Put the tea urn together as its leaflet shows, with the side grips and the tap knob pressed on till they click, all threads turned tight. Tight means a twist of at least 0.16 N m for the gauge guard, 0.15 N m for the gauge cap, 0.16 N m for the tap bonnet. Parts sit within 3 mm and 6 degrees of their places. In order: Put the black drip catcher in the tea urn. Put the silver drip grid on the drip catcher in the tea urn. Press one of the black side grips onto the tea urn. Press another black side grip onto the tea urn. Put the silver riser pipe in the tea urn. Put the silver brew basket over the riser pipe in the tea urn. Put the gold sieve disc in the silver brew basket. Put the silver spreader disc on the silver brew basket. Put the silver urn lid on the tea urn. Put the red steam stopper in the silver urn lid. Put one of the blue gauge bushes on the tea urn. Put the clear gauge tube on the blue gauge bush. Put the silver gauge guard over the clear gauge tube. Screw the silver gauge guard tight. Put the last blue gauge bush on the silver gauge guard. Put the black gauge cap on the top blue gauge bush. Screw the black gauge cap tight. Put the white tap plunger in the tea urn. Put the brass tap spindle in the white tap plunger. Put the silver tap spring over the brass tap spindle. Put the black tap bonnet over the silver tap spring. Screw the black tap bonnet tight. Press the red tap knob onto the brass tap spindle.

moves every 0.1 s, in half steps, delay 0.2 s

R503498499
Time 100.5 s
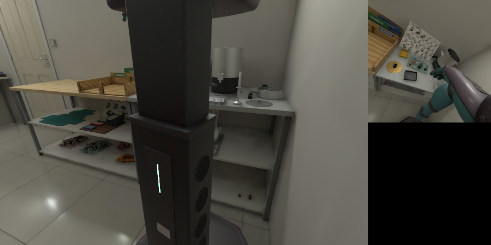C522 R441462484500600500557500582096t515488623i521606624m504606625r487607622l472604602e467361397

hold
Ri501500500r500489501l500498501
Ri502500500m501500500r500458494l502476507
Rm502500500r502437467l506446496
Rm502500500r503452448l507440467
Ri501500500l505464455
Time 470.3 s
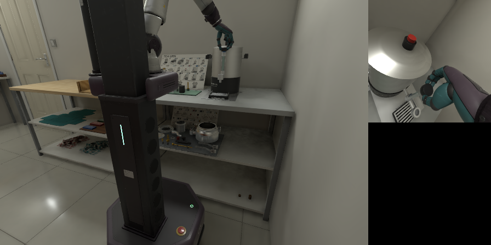C522 R561492536501600500599499516027t515525624i524568625m506568625r490543556l478542551e486410460

R499512497
R499512497
hold
hold
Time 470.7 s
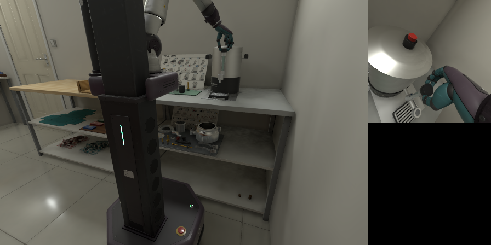C522 R561494536501600500599499516027t515525624i524568625m506568625r490543556l478542551e486410461

hold
hold
Rt501512497i499494498m500493498
Rt501514496i499493498m500492497
Rt501516496i499493498m499491497
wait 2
R499500497500516500500t501516495i499492498
R499500497500536500500
R501500498502566501500
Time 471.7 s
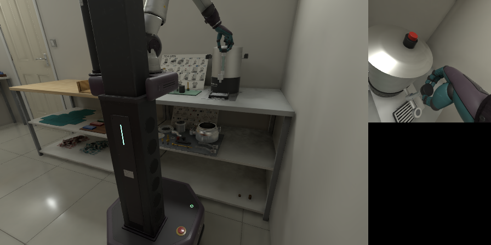C522 R561495536501600500599499516026t515526624i524567625m505567625r490543556l478542551e486411461

R501500498502590501500t502516496i498492498
R501500498502608501500
R499500497500616500500
R499500497500620500500e539558594
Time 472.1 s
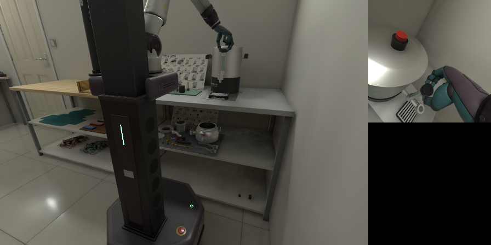C522 R561495536501600501599499486026t515526624i524567625m505567625r490543556l478542551e487413467

R499500497500620500500
R499500497500620500500
R499500497500612500500t501513497i499494499m500494499
R499500497499578502500t500505499i500498499m500498499
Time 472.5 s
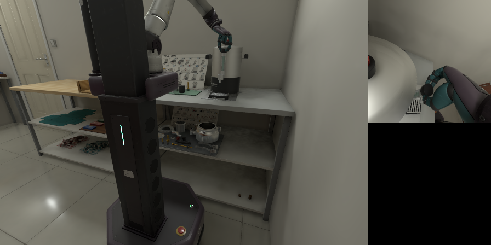C522 R561495536501600501570500429026t515526624i524567625m505566625r490543556l478542551e493421482

R499498497499532504500t500499500i500501500m500501500
R499498497501468504500t500497500i500503500m500503500
R501498498501414503500e467444442
R499496497500378500500t500499500
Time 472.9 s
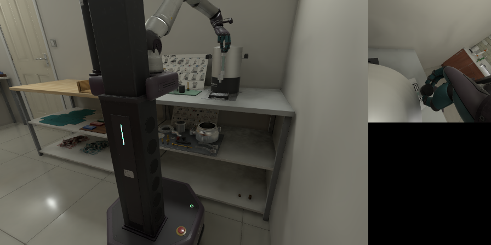C522 R561495536501600500529500404028t515524624i524568625m505567625r490543556l478542551e498430491

R499496497501362498500
R496496499501356498500
R496498499501356498500
R496498499501358498500e472452391
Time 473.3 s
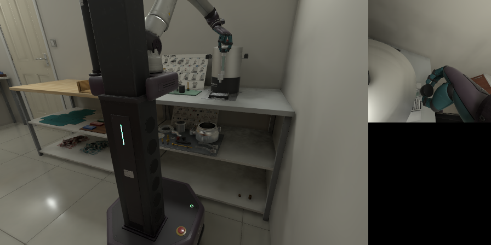C522 R561495536499600500575501434033t515522624i524570625m505570625r490543556l478542551e492420480

R498496499501364496500t500504500i500498500m501498500r500498510l501497508
R499494497501404496500i499500500m501499500
R499494497501454496500t501510499i499497500m501496499r500499505l500499504
R498496499503522499500t501515496i499493498m500493497r500500497l500501498
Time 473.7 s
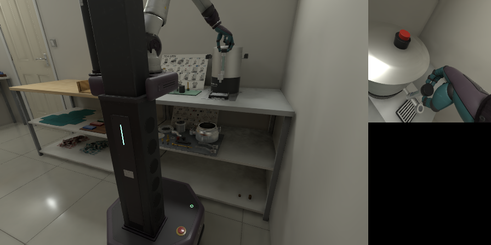C522 R561495536498600500600502508032t515523624i524570625m506569625r490541559l479540553e487411463

R500498500502576501500t501516495i500492498m500492497r500500497l501501497
R500498500502614501500t501516496i499491498m500491497r500500497l501501498
R500496500501634498500r500500497l501501498
R501496498499642497500t503516496l500500498e538556609
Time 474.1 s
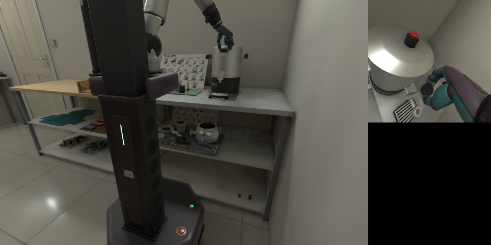C522 R561495536499600500599501512027t515527624i524569625m506568624r490540562l479540556e487411462

R499496497498644499500t503515496i499493499m499493498r500501497l500500498
R499496497498644499500t503514497i500495499m499494499l500500498
R499496497498642499500t502511498i500496499m500495499
R499498497497606501500t501505499i500498499m500498499l501500500
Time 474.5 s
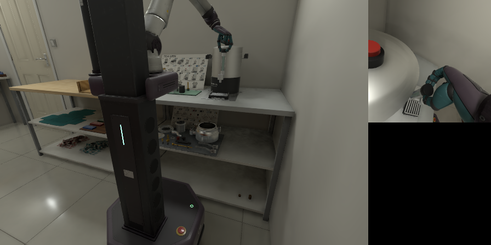C522 R561495536499600501580501440027t514526624i523568625m506567625r490541559l479540553e491418478

R499498497497554501500t500499500i499501500m501501500r500499501l500500501
R499498497500484500500t500497500i499503500m500503500
R499498496500426500500e470450452
R499498497500384500500
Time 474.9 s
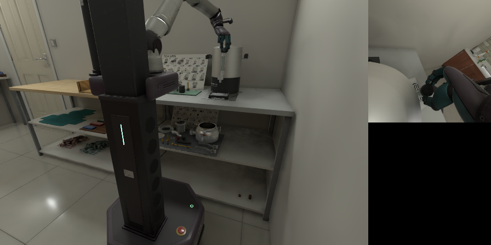C522 R561495537500600500530500405029t514525624i524569625m506568625r490541558l479540553e498430491

R499498497500366500500i500499500
R498498499501358498500
R496498499501356498500
R496498499501356498500
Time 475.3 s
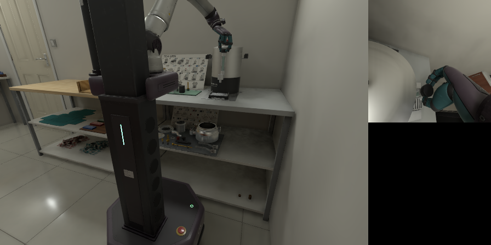C522 R561495536499600501573501431033t514522624i523571625m506570625r490540559l478540553e493420481

R496498499501360498500t501503500i501500500m500498500r500500505l500499505e483464397
R499496497501394496500t501504500m500499500r500500507l501499506
R499496497501444496500t502509499i500497500m500496499r500500504l501500503
R498496499501508496500t502515497i499494499m500494498r500501498l500501498
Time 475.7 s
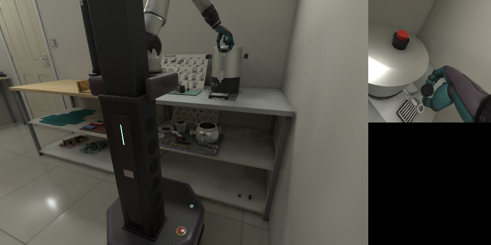C522 R561495536498600500600502505032t514523624i523570625m506570625r490540560l478540555e487411464

R498498499500568500500t501517495i499492498m500493497r500500497l500500497
R500498500502610501500t501514496r500500497l500500498
R501496498500632500500i499492499m500492498r500500497l501501498
R501496498501640498500t501512497i499493499m500493499l501501498e535554605
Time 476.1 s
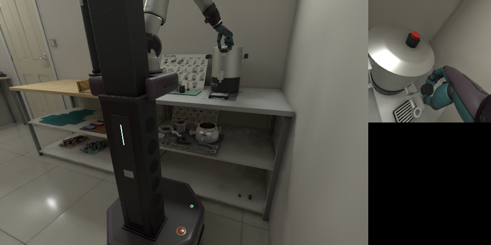C522 R561495536499600500599501515027t515527624i524569625m506568625r490541562l479540556e487411462

R501496498499644497500r500500497l500501498
R499498497498646499500t502511498i499495499m500495499l500500498
R499498497497644501500t502508498i499497499m500497499
R499498497497614501500t501504499i500499499m500498499
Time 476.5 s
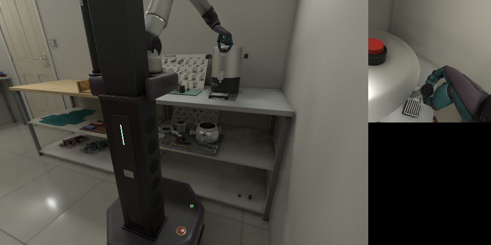C522 R561495536500600501583501444027t514526624i524568625m506567625r491541559l479541553e491418477

R499498497499566502500t500501500i501500500m500501500r500500501l500500501
R499498497500498500500t500498500i500502500m500502500
R499498496500436500500t500497500i500503500m500503500e475454457
R499496497500392500500
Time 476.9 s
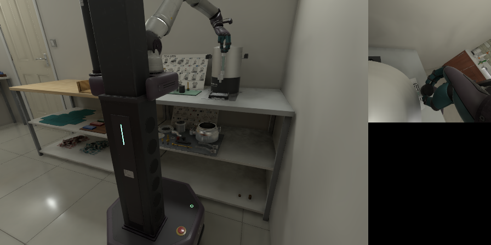C522 R561495537500600500531500405029t513525624i524569625m506568625r491540558l479541552e498430491

R497498497500368500500i500501500
R496498499501358498500
R496498499501356498500
R496498499501356498500t501500500r500500502l500500502
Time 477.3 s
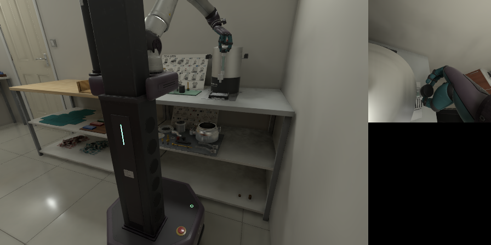C522 R561495536499600501570501428034t513522624i524571625m506571625r491540559l479541553e493421482

R497498497501360498500m500501500l501498503e481460396
R499496497501386496500t502503500m500499500r499500507l500499506
Rt502509499i499497500m500496499r499500504l500499503
R501498498501494496500t501503500i500499500m500499500r500500504l500500503
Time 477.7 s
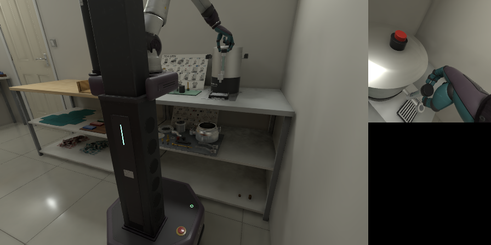C522 R561495536498600500600502501034t514522624i524571625m506571625r491540560l479540555e487412465

R498500499500558500500t501508498i499496499m500496499r500501500l501500500
R500500500500602500500t501515496i499493499m500493498r500500497l501500497
R500498500500628500500t502517495i499492498m500492497r500500497l501500497
R501498498501640498500t502517495i499491498m499492497r500500497l501500497e533552605
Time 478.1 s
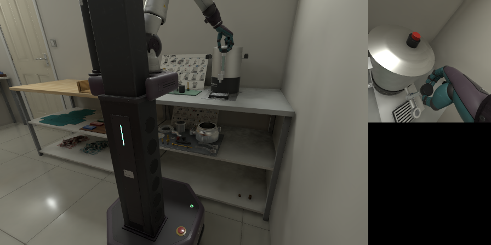C522 R561495536500600500598500518029t515526624i524570625m506569625r490540565l479539559e487410461

R501498498501644498500r500500497l500500498
R501498498498646499500l500500498
R499498497497646501500t503517496i499493499m500493498r500500497l500500498
R499498497497624501500
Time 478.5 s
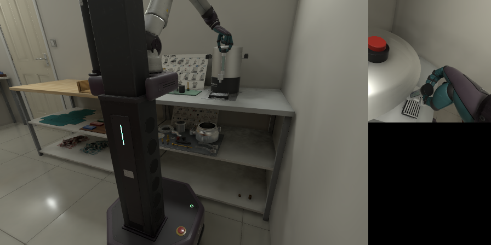C522 R561495536500600501585501447027t514526624i523568625m506568624r490540561l479539555e490417476

R499498497497582501500t504516496r500501498l500501498
Rt503514497i500494499m500494499r500501498
R499498496t503511498i500495499m500495499
Rt502509498i500496499m500497499r500501499l500501499
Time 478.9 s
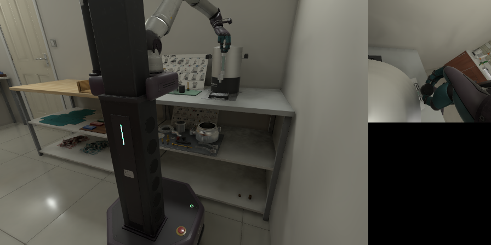C522 R561495537500600500531500405027t514527624i523569625m506568625r490540558l479540553e498430491

Rt502507498i499497499m500498499
Rt501505499i500498499m500499499
R499498496500496500500t500502500i500499500m500499500
R499498496500488500500t500499500i500501500m500501500r500499500l500499501
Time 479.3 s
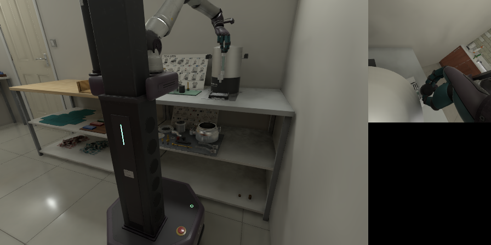C522 R561495537500600500524500403028t515526624i523569625m506568625r490542557l478541551e499432492

R501498496501454498500t500498500i500503500m500503500e481466470
R501500498501412498500t500498500i500504500
R499498497501380498500i500502500
R496496499500362500500m500501500
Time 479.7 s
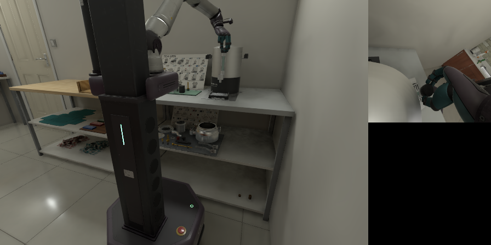C522 R561495536500600500538500407033t515523624i524571625m506570625r491541557l478540552e498430491

R496496499500356500500
R496498499501356498500e463438388
R496498499501358498500
R496498499501362498500t500504500i500497500m500497500r500499507l501499506
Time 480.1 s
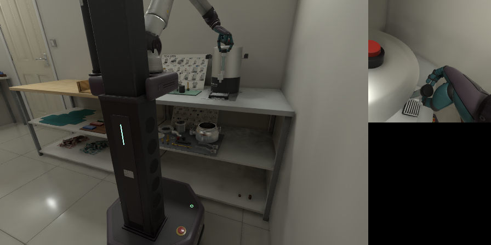C522 R561495536499600500591501458035t515522625i524572625m506571625r491541557l478540552e490417476

R496496499501398496500t500503499i500499500m500499500r500500509l501499507
R499496497501448496500t501508498i500497499m500497499r499500506l501500505
R498496499503516499500t500501500i500501500m501500500r499500503l500500502
R500498500502572501500t500507499i500497500m500497499r499500500
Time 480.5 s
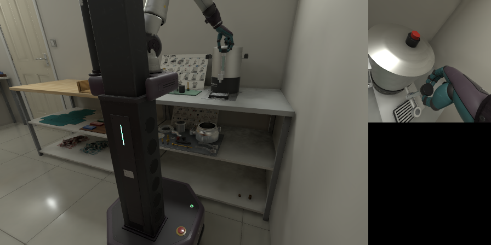C522 R561495536499600499597501525031t515524624i524571625m506570625r491540564l479539558e487411461

R500498500502612501500t501514497i499493499m500494498r500500497l500500498
R500498500501632498500t502518495i499491498m499491497e526542596
R501498498499642497500i499493498r500500497l501501497
R501498498498644499500t504518495i499493498m500492498r500500497l501501498
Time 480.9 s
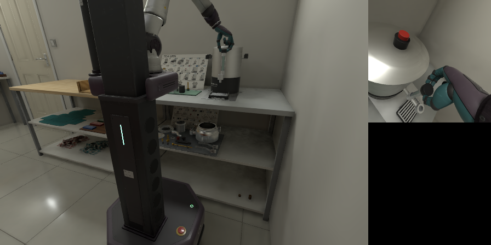C522 R561495536499600501599502488028t514526624i524569625m506569624r490540563l478539558e487412465

R501498498498646499500l501501498
R499498497498644499500t503515496i499494499m500494498r500500498l500500498
R499498497498610499500t501507498i500497499m500497499r500500499l500500499
R499498497497560501500t499500500i500501500m500501500r500500501l500500501
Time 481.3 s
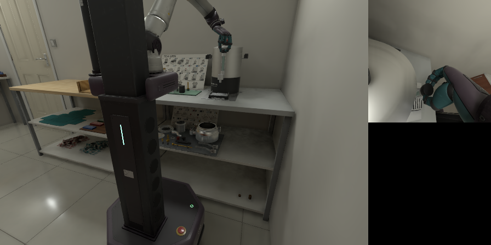C522 R561495537500600501560501420027t514526624i523568625m506568625r490540560l479540555e493422482

R499498496499492502500t500498500i500502500m500502500
R499498496500430500500e475452455
R499498496500388500500
R499498497501366498500i500499500
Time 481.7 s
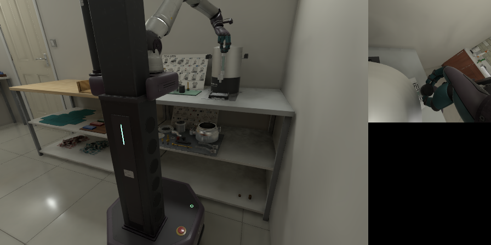C522 R561495537500600500536501407031t513524624i524570625m506570625r490540561l478540555e498430491

R499498497501358498500
R496498499501356498500
R497498497499356497500
R497498497501360498500t501500500i500501500r500500503l500499503
